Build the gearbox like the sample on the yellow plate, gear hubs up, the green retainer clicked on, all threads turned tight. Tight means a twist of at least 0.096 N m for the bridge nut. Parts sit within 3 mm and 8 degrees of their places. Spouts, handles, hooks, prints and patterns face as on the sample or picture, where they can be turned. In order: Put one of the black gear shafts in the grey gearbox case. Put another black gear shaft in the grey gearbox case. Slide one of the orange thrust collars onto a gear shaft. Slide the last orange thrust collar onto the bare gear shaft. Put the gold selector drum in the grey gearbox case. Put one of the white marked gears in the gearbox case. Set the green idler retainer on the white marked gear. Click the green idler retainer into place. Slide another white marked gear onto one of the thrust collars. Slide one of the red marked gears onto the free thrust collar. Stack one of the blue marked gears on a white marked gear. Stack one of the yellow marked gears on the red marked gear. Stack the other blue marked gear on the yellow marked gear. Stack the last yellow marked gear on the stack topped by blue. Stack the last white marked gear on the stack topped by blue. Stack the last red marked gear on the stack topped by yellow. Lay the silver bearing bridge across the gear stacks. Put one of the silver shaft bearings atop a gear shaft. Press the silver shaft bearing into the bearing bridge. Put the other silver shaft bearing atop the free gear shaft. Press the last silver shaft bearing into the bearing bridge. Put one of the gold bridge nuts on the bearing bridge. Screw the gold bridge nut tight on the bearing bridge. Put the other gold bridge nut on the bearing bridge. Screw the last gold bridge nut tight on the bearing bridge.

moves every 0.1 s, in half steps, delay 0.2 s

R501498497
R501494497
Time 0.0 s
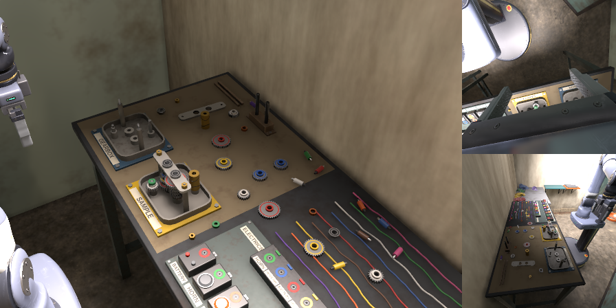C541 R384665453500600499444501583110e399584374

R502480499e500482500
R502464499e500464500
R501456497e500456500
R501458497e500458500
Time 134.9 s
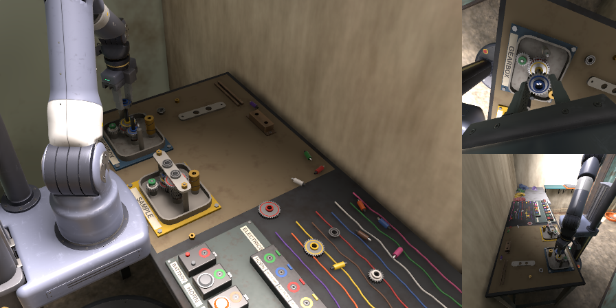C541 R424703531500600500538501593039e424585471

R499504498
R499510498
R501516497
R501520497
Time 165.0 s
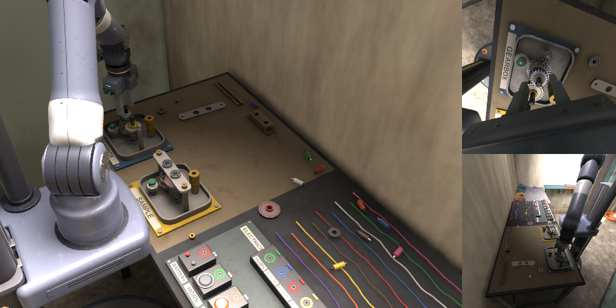C541 R424705531500600499538501593040e424587474

R557474458500502500500
R575496446
R587506437
R588506436499502498500
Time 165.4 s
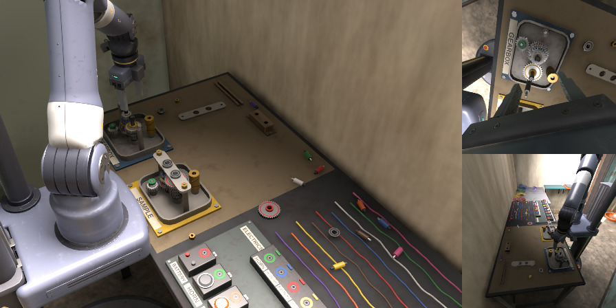C541 R435697523500600500539500592069e429581462

R587506435
R587508435502502499500
R587508435502502499500
R588508436
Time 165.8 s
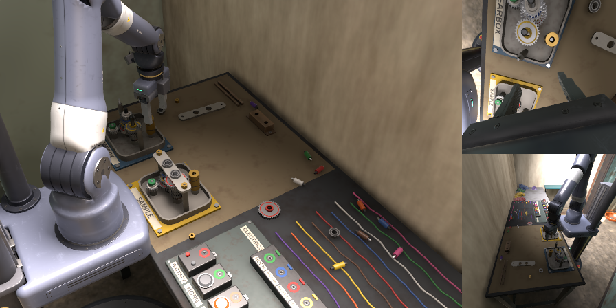C541 R454699510500600500540500592069e436579455

R587512437499502498500
R587518437
R587522437499502498500
R586524436
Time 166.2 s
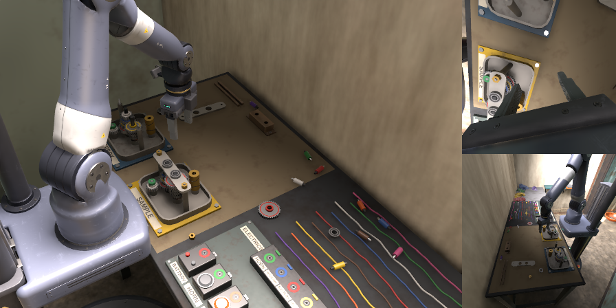C541 R473702496500600500541500591069e443578451

R585526438499502498500
R587528437
R585528438
R585528438499502498500
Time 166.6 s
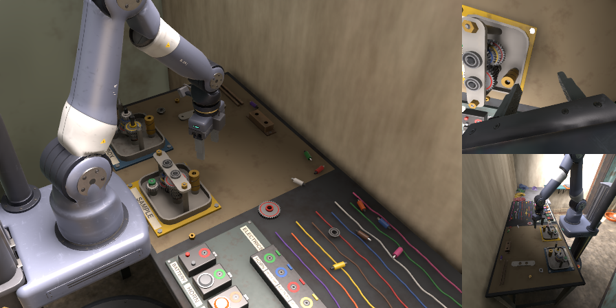C541 R491707483500600500542500591069e454581449

R587528437
R585526438
R585526438499502498500
R583528439
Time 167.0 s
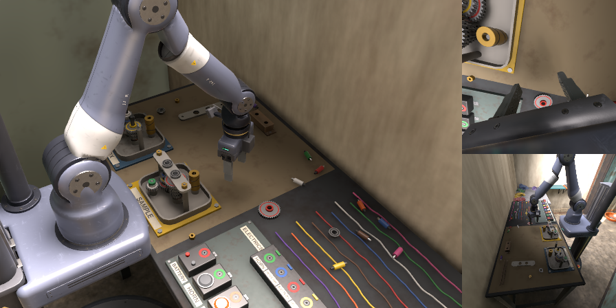C541 R510713470500600500543500590069e467586446

R575532446
R562536455500502500500
R538534473
R517526486
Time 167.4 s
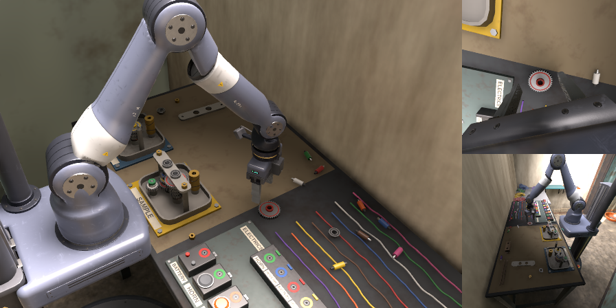C541 R524719460500600500544500590069e477591443

R504514495
hold
hold
hold
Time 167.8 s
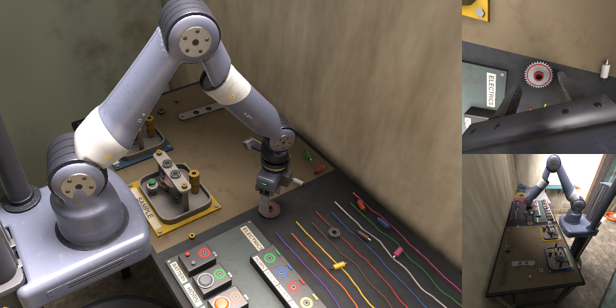C541 R528724457500600500545500590069e483596442

hold
hold
R496498500
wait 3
R500508500
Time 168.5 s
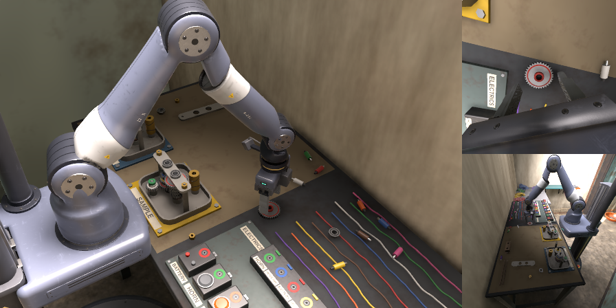C541 R528724457500600500545500590069e483596442

R500520500
R499530498
R499532498
R497528499
R498522501
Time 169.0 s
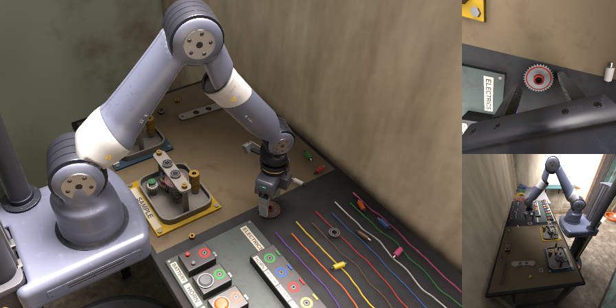C541 R528728457500600500545500590069e485598442

R499510498
R499502498
hold
R498498501500500500460
